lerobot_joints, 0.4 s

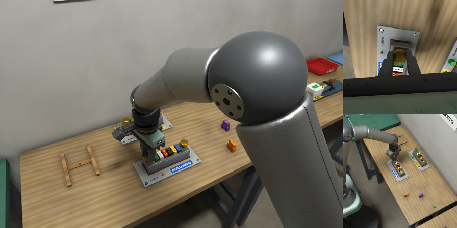R joints -37 29 -29 107 19 48 76, 515 125 76, 0 0 -100, 97 23 0, 24. Torso joints 496. Camera 83 303 632, 66 -40 -64, -49 -87 3
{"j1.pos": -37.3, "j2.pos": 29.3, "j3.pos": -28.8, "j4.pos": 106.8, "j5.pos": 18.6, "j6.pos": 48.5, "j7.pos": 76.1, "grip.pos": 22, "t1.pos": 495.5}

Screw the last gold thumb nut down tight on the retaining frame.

{"j1.pos": -46.0, "j2.pos": 32.5, "j3.pos": -40.6, "j4.pos": 106.8, "j5.pos": 27.1, "j6.pos": 50.5, "j7.pos": 120.9, "grip.pos": 0, "t1.pos": 495.6}
